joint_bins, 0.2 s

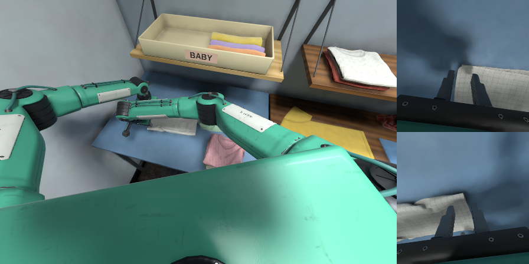R joints 66 -17 -95 54 52 -82 98, 592 201 40, 27 -13 -95, 36 93 -3, 30. L joints 80 26 -110 71 89 -60 -154, 690 168 34, 6 -5 -100, -36 -93 3, 30. Torso joints 674. Base. Camera 122 -10 688, 49 -9 -87, -18 -98 0

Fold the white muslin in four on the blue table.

125 128 127 125 126 131 127 69 125 124 128 121 130 125 125 79 128 128 128 128
